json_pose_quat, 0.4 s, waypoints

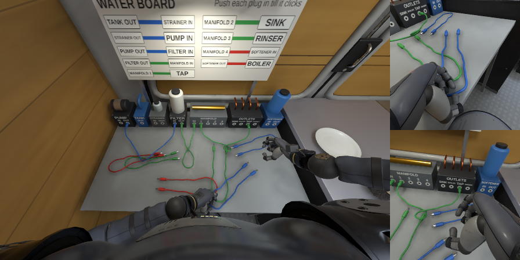R 360 -340 163, 18 46 -87, 93 -36 0, 14, tips 17 26 106, 17 67 107, 6 44 74, -10 40 66, -21 39 60. L 178 -95 3, -33 -37 -87, -75 67 0, 4, tips 18 -33 105, 18 -60 106, 6 -43 73, -10 -40 65, -22 -39 59. Base. Head -6 54. Camera 123 -7 703, 58 -6 -81, -10 -100 0
{"right": {"position": [0.360, -0.340, 0.163], "rotation": [0.142, -0.799, -0.546, -0.210], "gripper": 0.014, "thumb": [0.017, 0.026, 0.106], "index": [0.017, 0.067, 0.107], "middle": [0.006, 0.044, 0.074], "ring": [-0.010, 0.040, 0.066], "little": [-0.021, 0.039, 0.060]}, "left": {"position": [0.178, -0.095, 0.003], "rotation": [0.236, 0.395, -0.881, 0.105], "gripper": 0.004, "thumb": [0.018, -0.033, 0.105], "index": [0.018, -0.060, 0.106], "middle": [0.006, -0.043, 0.073], "ring": [-0.010, -0.040, 0.065], "little": [-0.022, -0.039, 0.059]}, "base": [0.000, 0.000, 0.000], "head": [-0.099, 0.948]}

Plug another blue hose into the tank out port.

{"right": {"index": [0.017, 0.066, 0.107], "ring": [-0.010, 0.040, 0.067], "little": [-0.021, 0.038, 0.060]}, "left": {"position": [0.179, -0.094, -0.006], "rotation": [0.236, 0.396, -0.881, 0.105], "gripper": 0.002, "thumb": [0.017, -0.036, 0.106], "index": [0.018, -0.058, 0.108], "middle": [0.006, -0.043, 0.074], "ring": [-0.010, -0.040, 0.066]}}
